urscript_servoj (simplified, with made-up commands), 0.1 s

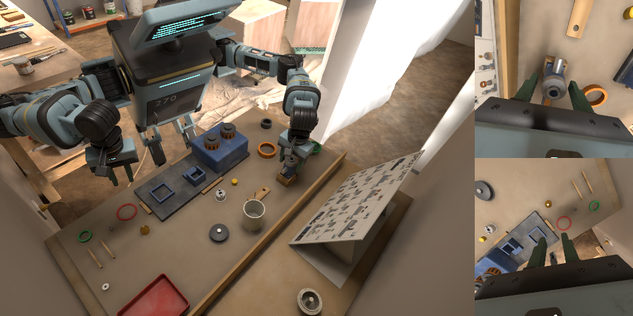R joints 146 57 -98 98 -73 104 -126, 490 -343 234, 0 -1 -100, -22 -98 1, 30. L joints 125 24 -94 66 96 -91 -37, 632 182 110, 1 0 -100, -98 -21 -1, 60. Torso joints 394. Base. Camera 1027 -373 835, -53 42 -74, 57 82 5
right: servoj([2.5533, 0.9999, -1.7086, 1.7053, -1.2735, 1.8142, -2.1980])
right: rq_move(186)
left: servoj([2.1877, 0.4220, -1.6449, 1.1435, 1.6806, -1.5963, -0.6436])
left: rq_move(115)
set_torso([0.394])
set_base([0.000, 0.000, 0.0000])

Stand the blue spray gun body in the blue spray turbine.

right: servoj([2.5528, 0.9991, -1.7089, 1.7039, -1.2738, 1.8145, -2.1989])
left: rq_move(185)
